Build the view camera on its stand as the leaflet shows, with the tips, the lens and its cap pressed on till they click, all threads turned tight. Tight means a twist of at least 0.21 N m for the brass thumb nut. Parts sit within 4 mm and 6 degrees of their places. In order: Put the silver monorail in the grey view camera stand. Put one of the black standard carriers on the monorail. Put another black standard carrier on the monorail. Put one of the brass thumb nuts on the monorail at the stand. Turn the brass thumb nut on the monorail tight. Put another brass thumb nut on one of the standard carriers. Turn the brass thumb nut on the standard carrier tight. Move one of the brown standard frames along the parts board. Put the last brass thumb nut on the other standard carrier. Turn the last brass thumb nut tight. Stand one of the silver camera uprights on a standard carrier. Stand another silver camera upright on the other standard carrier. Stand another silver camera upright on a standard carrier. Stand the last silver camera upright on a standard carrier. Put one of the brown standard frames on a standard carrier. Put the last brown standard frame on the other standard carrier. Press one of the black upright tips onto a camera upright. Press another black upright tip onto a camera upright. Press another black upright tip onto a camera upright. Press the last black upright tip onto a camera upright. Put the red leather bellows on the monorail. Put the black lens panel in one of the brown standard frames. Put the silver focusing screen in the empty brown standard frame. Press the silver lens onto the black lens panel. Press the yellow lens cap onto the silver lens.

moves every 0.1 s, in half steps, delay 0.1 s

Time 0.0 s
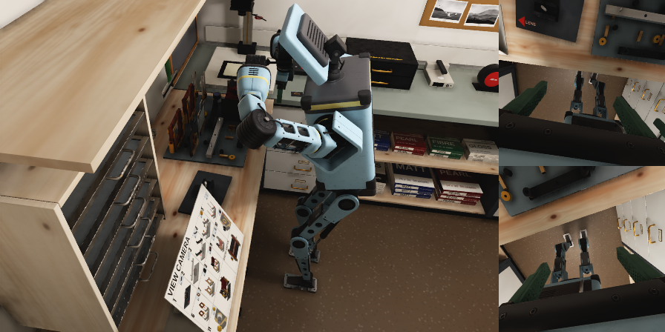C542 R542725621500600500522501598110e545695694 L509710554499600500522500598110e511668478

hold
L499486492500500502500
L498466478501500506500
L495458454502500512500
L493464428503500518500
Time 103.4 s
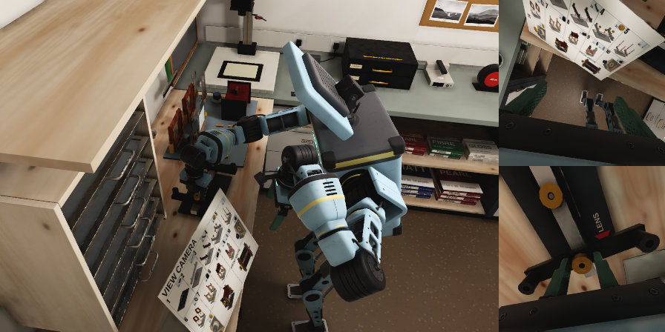C542 R457769498502600500592499460038e507726555 L522705427474596498495500600110e568682364

R500500500500452500500
R500500500500410500500
R500500500500392500500e495486508
R502500500500390500500
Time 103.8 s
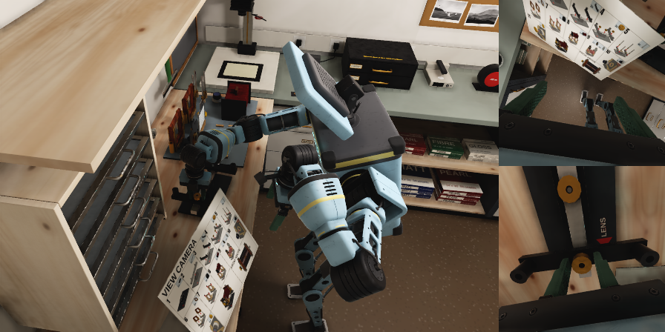C542 R457769498501600501600499494038e507726555 L522705427474596498495500600110e568682364

R502500500500390500500
R502500500500388500500
R500500500500388500500e497486508
R500500500500388498500
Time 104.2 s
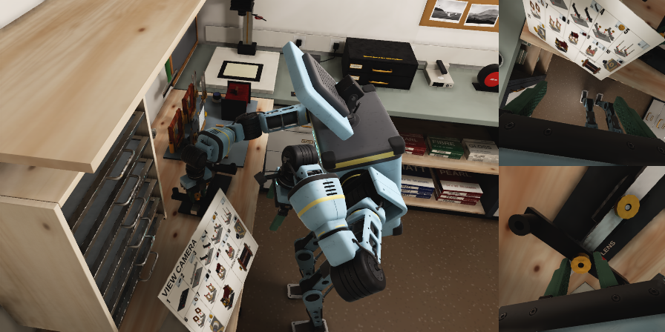C542 R458769498500600500563499577038e506723557 L522705427474596498495500600110e568682364

R500500502500388498500
R502502500500388500500
R500500500500388500500
R500498502500390500500e498486506
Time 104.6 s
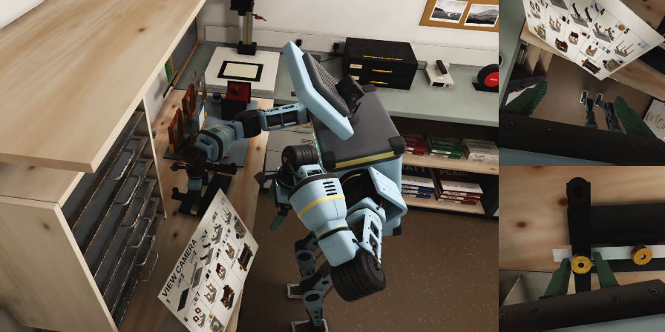C542 R458769498500600500484500599038e505721558 L522705427474596498495500600110e568682364

R500500502500388500500
R500500502500388500500
R500502502500388498500
R498498500500388498500
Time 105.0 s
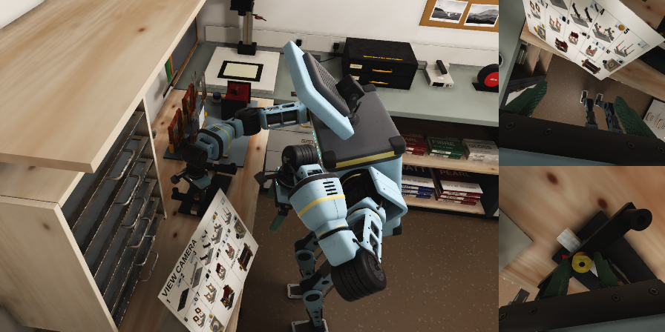C542 R458769498500600499416500554038e505719559 L522705427474596498495500600110e568682364

R498500500500388500500e498488500
R500500500500388500500
R498498500500388500500
R498500500500388500500
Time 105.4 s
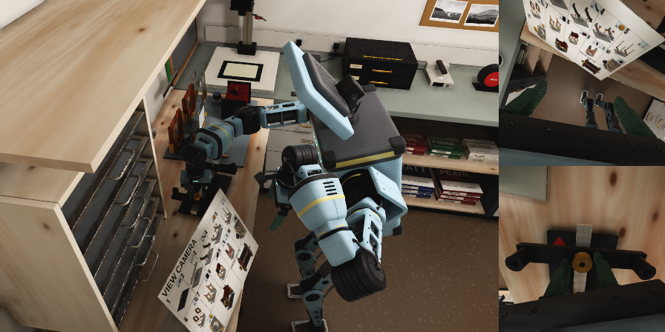C542 R457769498501600499402501482038e505717559 L522705427474596498495500600110e568682364

R500502500500388500500
R500500500500390500500e498490502
R498500500500388500500
R498500500500388500500
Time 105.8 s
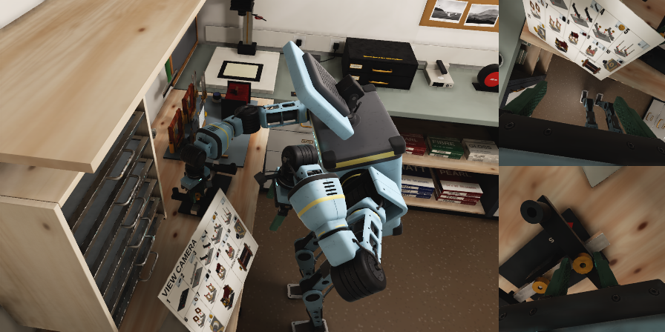C542 R457769498501600500457500410038e504716558 L522705427474596498495500600110e568682364

R500500498500388500500
R500500498500396500500
R500500498500434500500
R500500500
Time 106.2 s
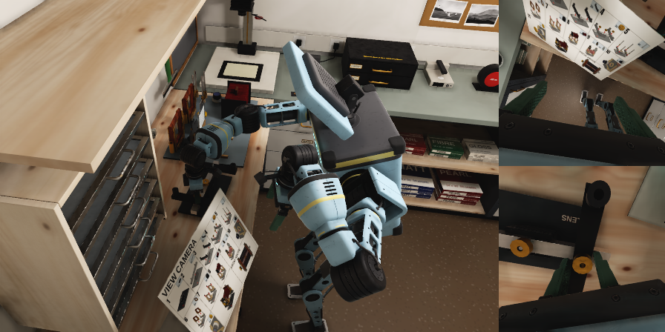C542 R457769498501600500527500404038e504716558 L522705427474596498495500600110e568682364

hold
R500500502500500500500
R500500500
hold
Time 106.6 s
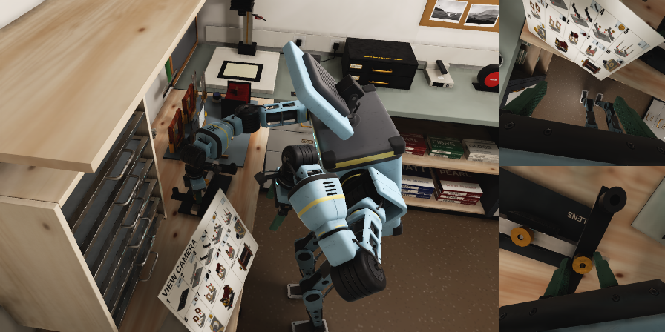C542 R457769498501600500537500407038e504715558 L522705427474596498495500600110e568682364

R500500500500500500493
Re498492502
hold
R500500500500500500493
hold
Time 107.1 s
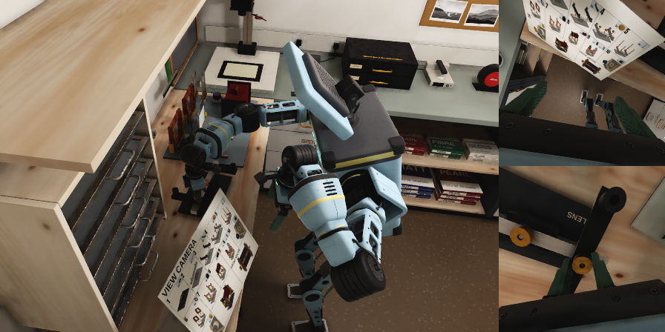C542 R457769498501600500537500407030e504715558 L522705427474596498495500600110e568682364

hold
R498500502500508500500
R500500502500548500493
R502498502500590502504
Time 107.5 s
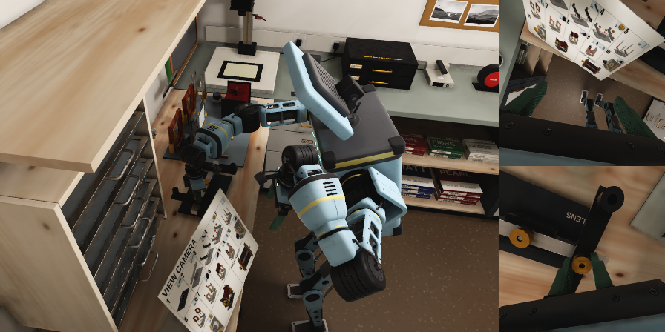C542 R457769498501600500523500403029e504715558 L522705427474596499495500600110e568682364

R502498502500608500500
R502498502500612500500e500502500
R502498502500614500500
R502498502500614500500
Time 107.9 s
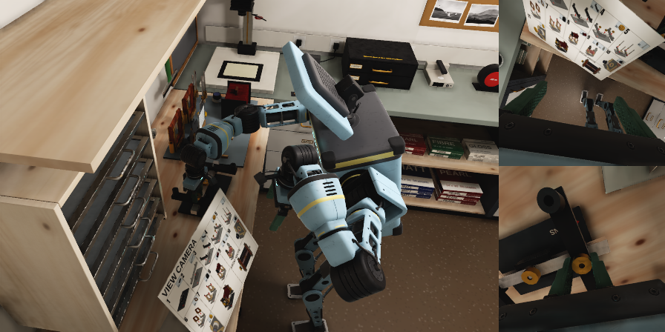C542 R457769498501600500443500418029e504716559 L522705427474596499495500600110e568682364

R502498502500612500500
R502500502500612500500e500502500
R502500502500612500500
R502500502500614500500
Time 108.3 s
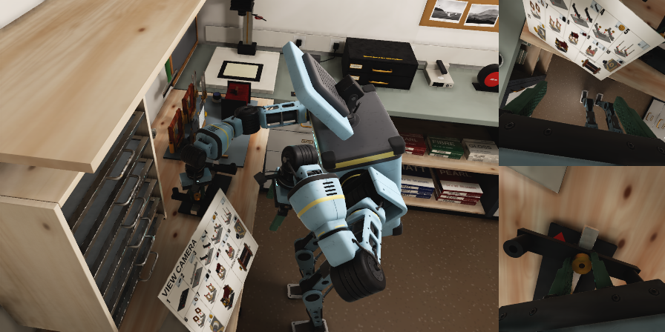C542 R457769498501600499401501487029e505717558 L522705427474596499495500600110e568682364

R502500502502614500500
R502500502500612500500e500504498
R502500502500612500500
R502500502502612500500
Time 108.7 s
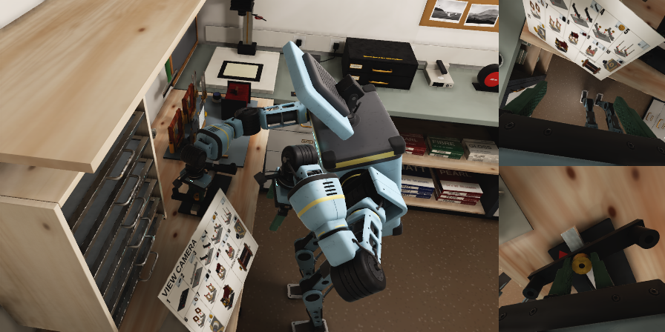C542 R457769498501600499425501566029e505719558 L522705427474596499495500600110e568682364

R502500502500612500500
R502500502500612500500e500506500
R502500502500612500500
R502500502500614500500
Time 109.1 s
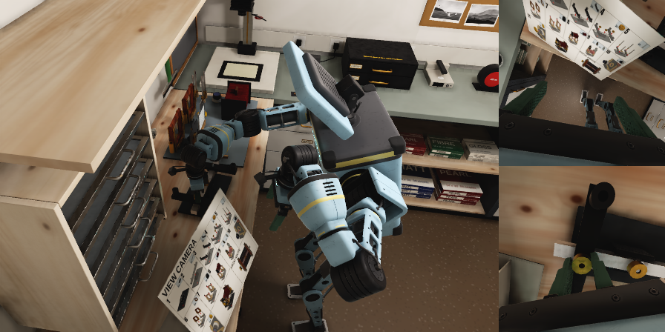C542 R457769498500600500499500600029e505721558 L522705427474596499495500600110e568682364

R502500502500614498500
R502500502500614498500e500508496
R502500502500612500500
R502500502500612500500
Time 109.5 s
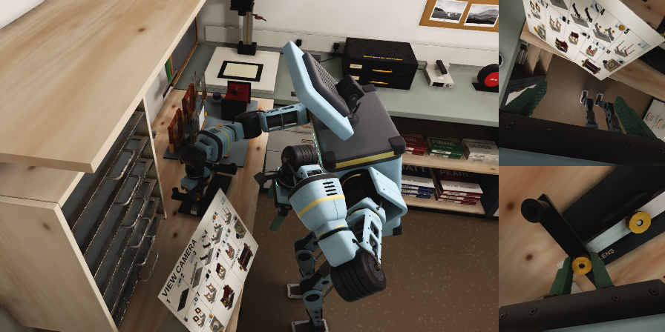C542 R457769498501600499575500567029e506723557 L522705427474596499495500600110e568682364

R502500502502612500500
R502500502500612500500e502506496
R502500502500612500500
R502500502500604498500
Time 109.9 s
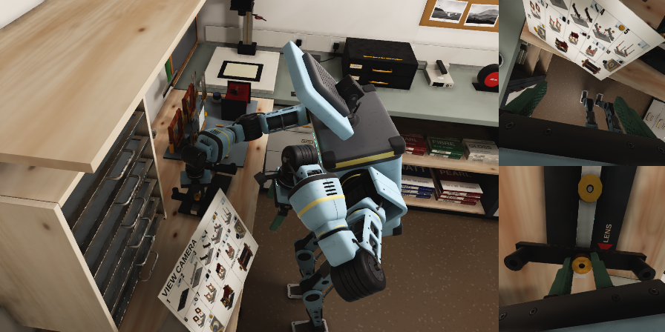C542 R457769498501600500599499488029e507725556 L522705427474596499495500600110e568682364

R502500502500566498500
R502500502502524500500
hold
hold
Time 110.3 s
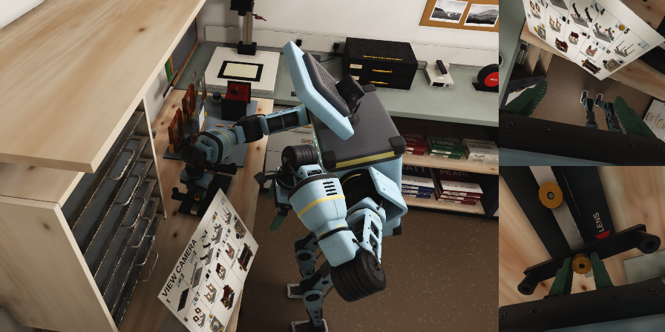C542 R457769498501600500592499460029e507727555 L522705427474596499495500600110e568682364

R502500502500500500510
R502500502500500500509
hold
hold
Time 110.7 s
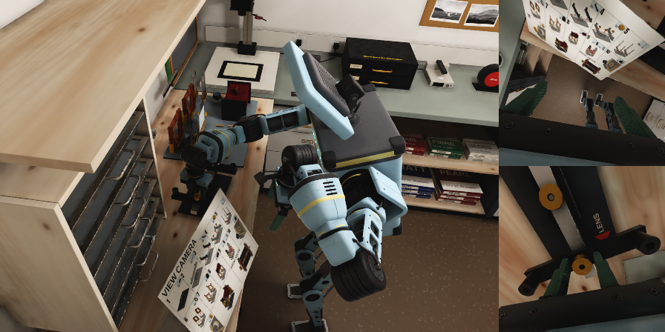C542 R457769499501600500592499460038e507727556 L522705427474596498495500600110e568682364

R500498498500492500500
R500498498500452500500
R500500500500412500500
R500500502500394500500e493484507
